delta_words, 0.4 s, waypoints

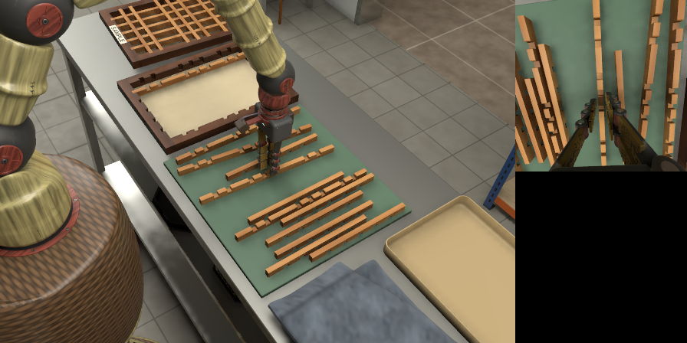R 63 1003 931, 1 100 0, -49 0 87, 18. Base. Camera 1056, 2 74 67, 100 -3 0

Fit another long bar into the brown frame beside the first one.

R down 17 near 1 tipaway 0 B500500500
